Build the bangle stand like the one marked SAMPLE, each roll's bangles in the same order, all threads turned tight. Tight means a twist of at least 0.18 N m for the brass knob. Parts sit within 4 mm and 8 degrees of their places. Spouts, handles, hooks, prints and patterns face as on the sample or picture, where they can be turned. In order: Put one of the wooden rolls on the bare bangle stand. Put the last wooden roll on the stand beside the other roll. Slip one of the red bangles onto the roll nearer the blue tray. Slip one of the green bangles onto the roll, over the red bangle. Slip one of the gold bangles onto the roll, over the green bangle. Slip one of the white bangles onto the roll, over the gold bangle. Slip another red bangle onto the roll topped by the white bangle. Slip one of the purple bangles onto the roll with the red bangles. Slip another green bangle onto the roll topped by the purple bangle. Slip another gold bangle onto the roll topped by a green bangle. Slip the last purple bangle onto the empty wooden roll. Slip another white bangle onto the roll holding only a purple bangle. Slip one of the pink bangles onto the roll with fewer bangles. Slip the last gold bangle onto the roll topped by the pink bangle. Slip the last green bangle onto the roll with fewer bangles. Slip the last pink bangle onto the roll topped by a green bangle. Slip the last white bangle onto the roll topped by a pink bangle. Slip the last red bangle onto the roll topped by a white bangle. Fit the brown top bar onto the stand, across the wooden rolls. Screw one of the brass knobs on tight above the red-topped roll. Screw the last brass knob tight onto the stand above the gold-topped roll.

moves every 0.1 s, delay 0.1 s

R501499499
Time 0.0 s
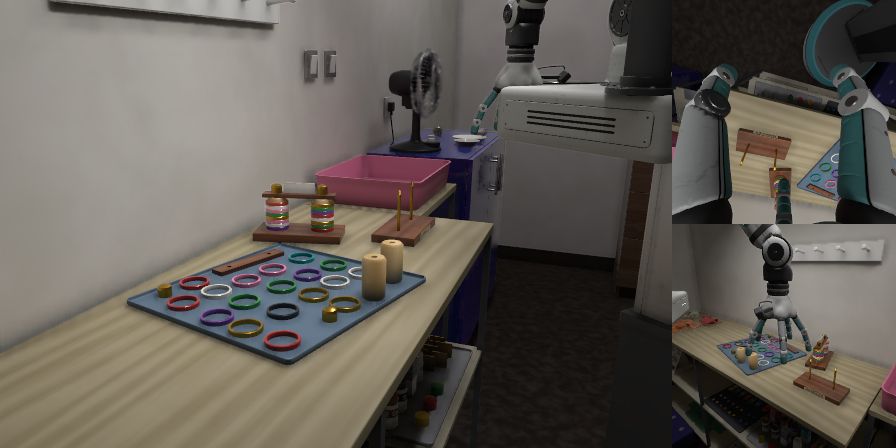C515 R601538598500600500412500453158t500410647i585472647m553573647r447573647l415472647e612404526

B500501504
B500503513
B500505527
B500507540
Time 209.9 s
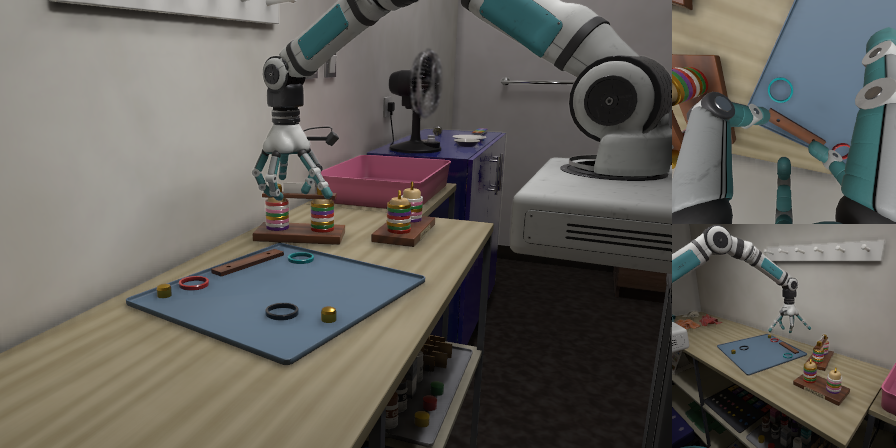C515 R471569571501600501414502449062t500461640i613463629m523532641r477531641l387464629e543461514

R475501477500481500500
R476503476500481500500
R476503476500482500500
R476503477500482501500
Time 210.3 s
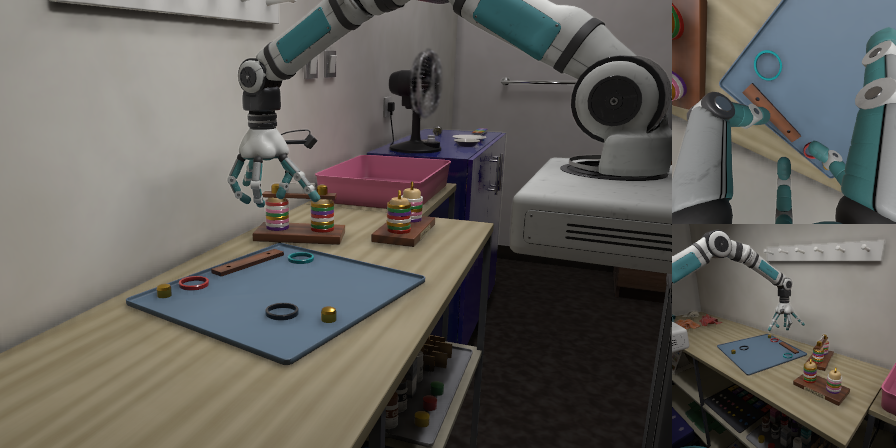C515 R460571561501600501432502427062t500461640i613463629m523532641r477531641l387464629e537464510

R476505477500481501500
R476506477500481500500
R477507477499481500500
R477508478499481501500
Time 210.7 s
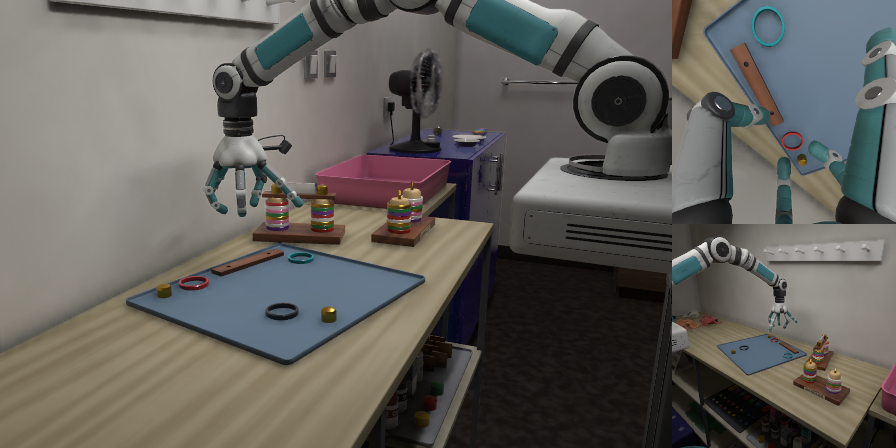C515 R449573551501600501455502411062t500461640i613463629m523532641r477531641l387464629e531470506

R477511478500482501500
R475516476500482500500
R473521474500482500500
R474529475500485501500
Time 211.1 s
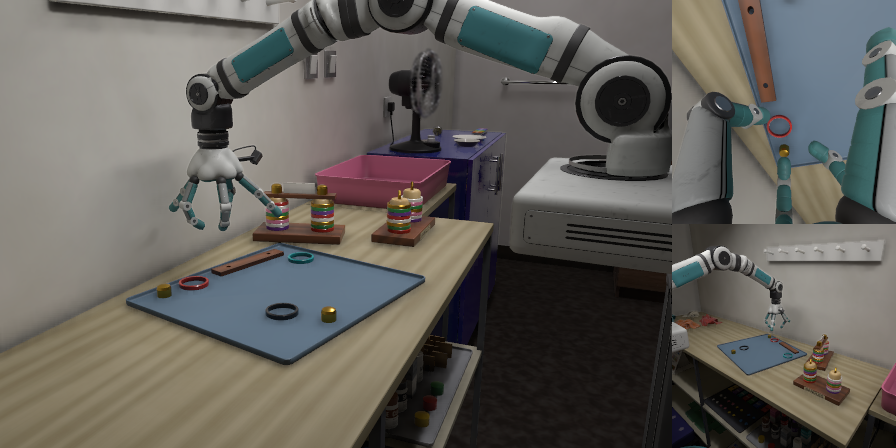C515 R438578541501600501482501402062t500461640i613463629m523532641r477531641l387464629e525478502

R478535479500490501500
R487534487500495501500
R495528494
R499518498
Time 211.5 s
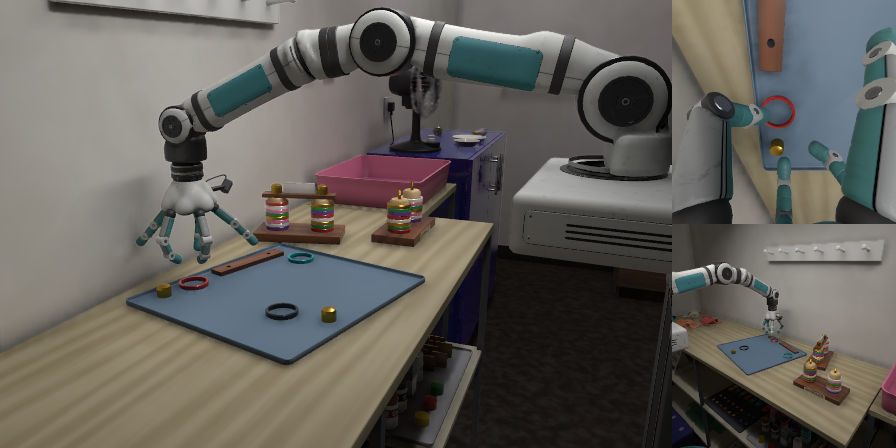C515 R428593532501600501498501400062t500461640i613463629m523532641r477531641l387464629e518494499

R501511500
hold
R502500501500500500500
R502499500
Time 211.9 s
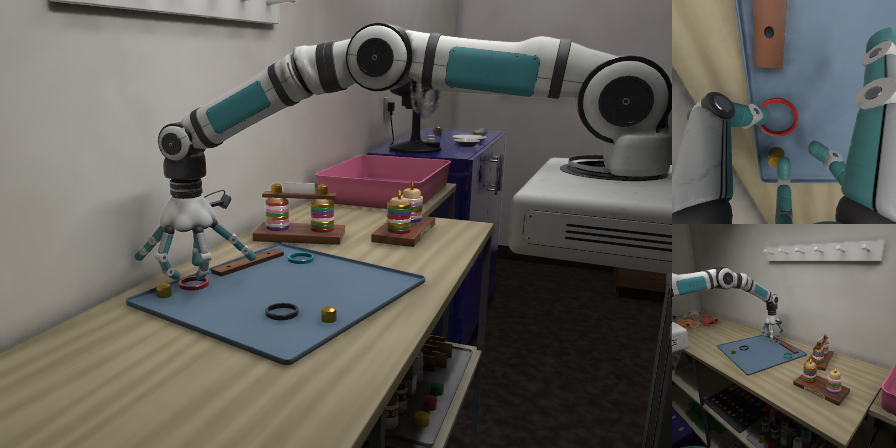C515 R427598531500600501498501400062t500461640i613463629m523532641r477531641l387464629e517498499

hold
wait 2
R502499501
R503499502
hold
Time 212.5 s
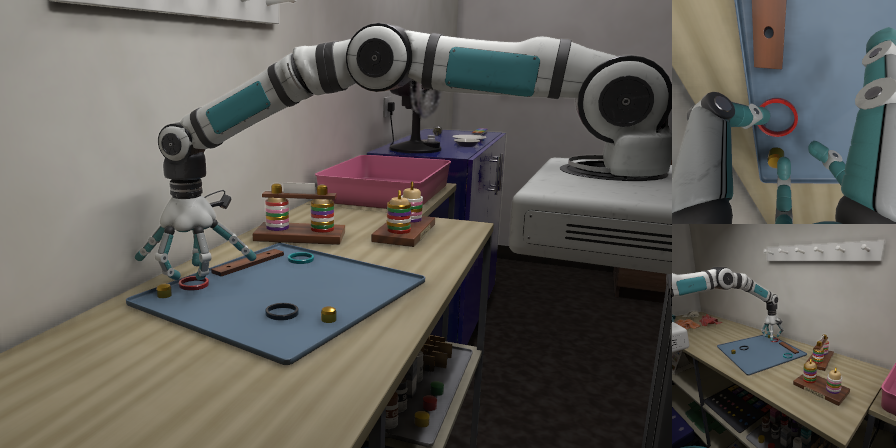C515 R427599531500600501498501400062t500461640i613463629m523532641r477531641l387464629e517498499

hold
hold
R503500494499500500500
R504502487
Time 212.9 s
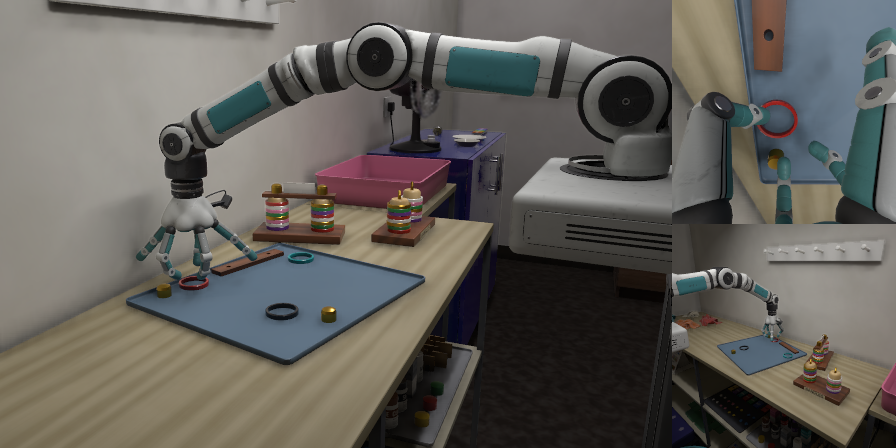C515 R428599532500600501498501400062t500461640i613463629m523532641r477531641l387464629e517498499

R505504484
R505507486
R504512491
R502515497
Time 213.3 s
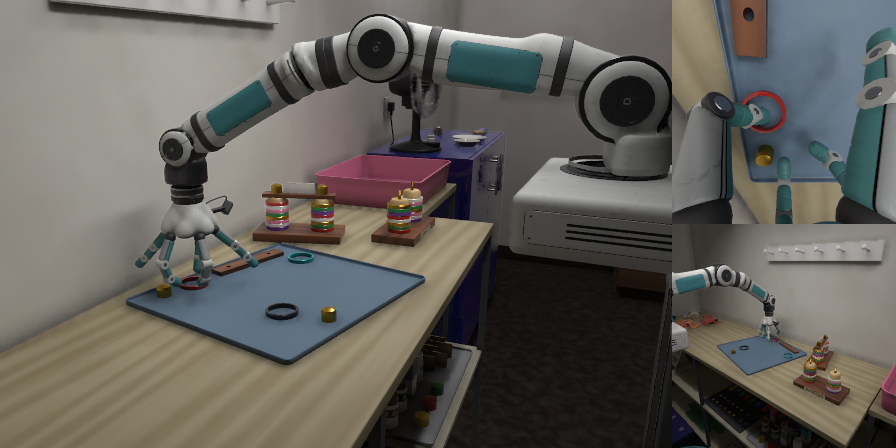C515 R429601526500600500498500400062t500461640i613463629m523532641r477531641l387464629e517495497

R505510499
R509503498
R511498497
R513499497
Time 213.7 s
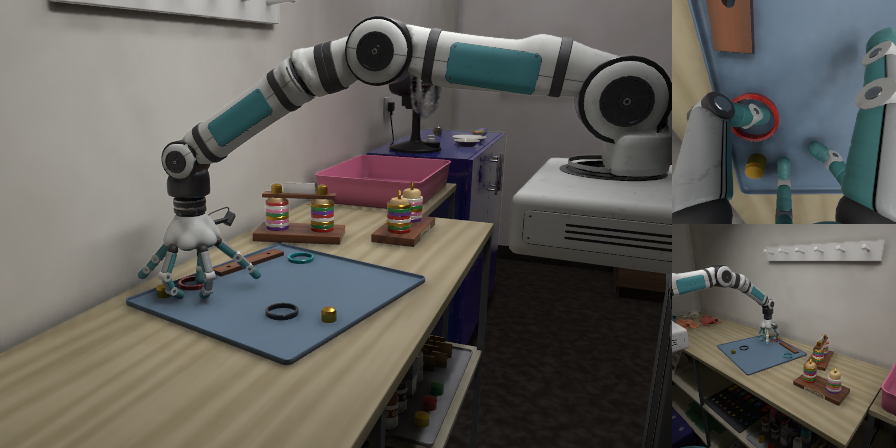C515 R431606524500600500498500400062t500461640i613463629m523532641r477531641l387464629e517495496

R513498497
R513499497
R510499498
R506497499
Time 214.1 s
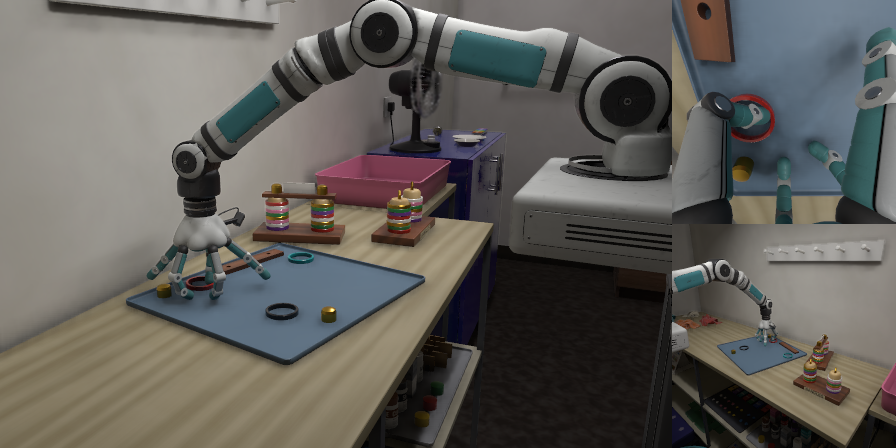C515 R436606523500600500498500400062t500461640i613463629m523532641r477531641l387464629e518489496

R502490500
R500484502
R497486509
R495492516
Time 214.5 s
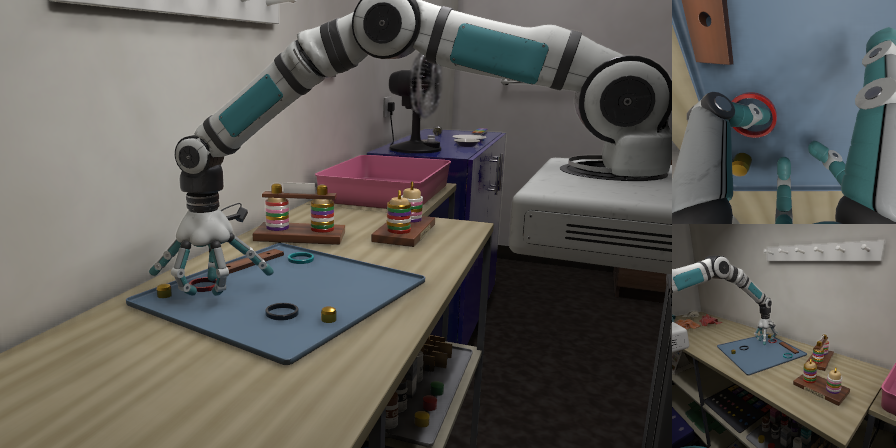C515 R437602523500600500498500400062t500461640i613463629m523532641r477531641l387464629e519486496

R494496520501500500500
R494496521
R496497517
R498497511
